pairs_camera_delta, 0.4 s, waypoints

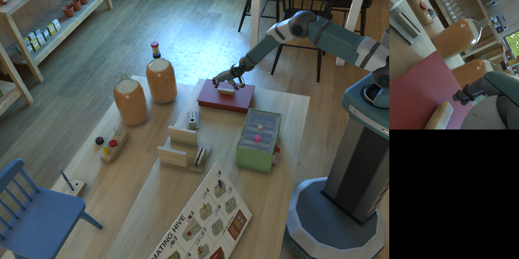R 162 -219 1780, 17 44 88, -95 -18 27, 96, tips 15 -12 123, 21 101 126, 4 106 125. Base. Camera 2065, -8 -67 -74

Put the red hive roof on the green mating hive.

position x=+2 y=+17 z=+18 rotation rx=+0.1 ry=+0.0 rz=+0.1 thumb thumb_x=+0 thumb_y=+0 thumb_z=+0 index index_x=+0 index_y=+4 index_z=-2 middle middle_x=+0 middle_y=-1 middle_z=+0 | base forward=+0 left=+0 turn_left=+0.0
